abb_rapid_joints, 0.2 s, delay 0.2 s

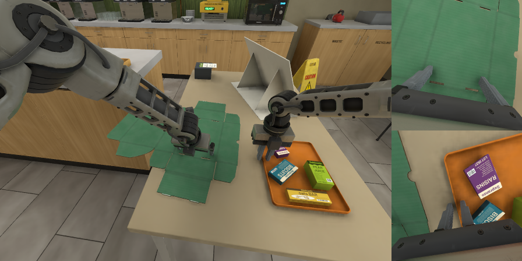R joints 99 35 -125 80 -76 63 46, 510 -234 801, 0 0 -100, -12 -99 0, 18. L joints 108 -4 -146 83 -97 28 84, 548 3 798, 46 -11 -88, -24 -97 0, 110. Torso joints 357. Base. Head 0 40. Camera 124 0 1240, 77 0 -64, 0 -100 0
T_ROB_R: MoveAbsJ [99.0,35.3,-125.2,80.3,-76.2,62.5,45.9], vmax, fine, tool0;
T_ROB_R: g_MoveTo 18.1;
T_ROB_L: MoveAbsJ [108.3,-4.0,-145.6,82.8,-97.4,28.3,83.9], vmax, fine, tool0;
T_ROB_L: g_MoveTo 109.9;
Set_torso [357.2];
Set_base [0.0,0.0,0.0];
Set_head [0.1,39.9];

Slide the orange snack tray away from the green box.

T_ROB_R: MoveAbsJ [98.5,35.1,-125.2,79.7,-76.3,62.2,45.7], vmax, fine, tool0;
T_ROB_R: g_MoveTo 11.1;
T_ROB_L: MoveAbsJ [107.2,-4.2,-145.8,81.8,-97.0,28.1,83.2], vmax, fine, tool0;
T_ROB_L: g_MoveTo 110.0;
